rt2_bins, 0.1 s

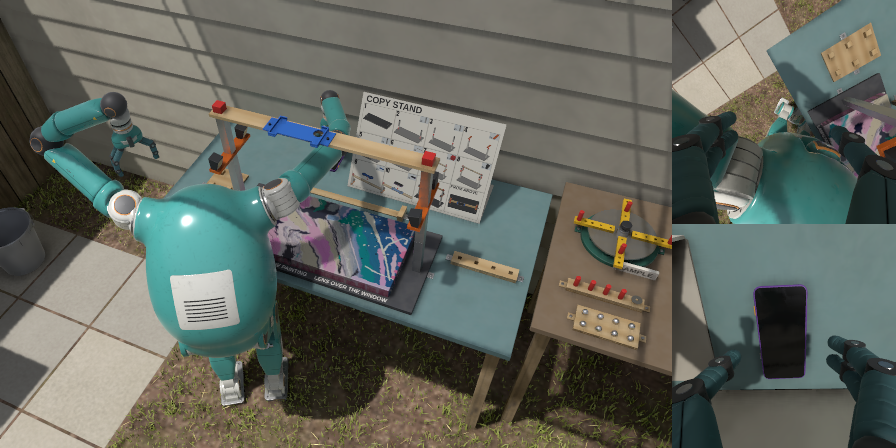R 641 -438 772, 0 1 -100, 44 90 0, 96, tips 0 -57 146, 12 56 147, -12 56 147. L 232 202 1137, 5 3 -100, 47 -88 0, 104, tips 0 62 145, 12 -60 147, -12 -60 147. Base. Camera -1169 -352 2346, 66 -3 -75, -9 -99 -4

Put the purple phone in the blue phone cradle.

0 128 128 128 128 128 128 61 128 128 128 128 128 128 128 128 128 128 128 128 128 128 128 42 128 128 128 128 128 128 128 128 128 128 128 128
